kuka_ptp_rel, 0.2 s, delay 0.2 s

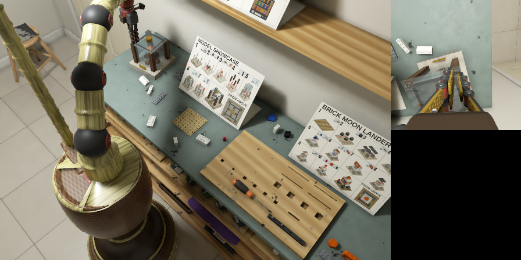R joints -49 38 18 56 0 67 -135, 527 567 188, 0 0 -100, -6 100 0, 8. Torso joints 216. Base. Camera -65 -753 1298, 35 47 -81, 79 -61 -1

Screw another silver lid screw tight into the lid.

PTP_REL {A1 -0.05, A2 -0.52, A3 0.24, A4 0.64, A5 -0.08, A6 -0.40, A7 26.03}
GRIP(0.0)
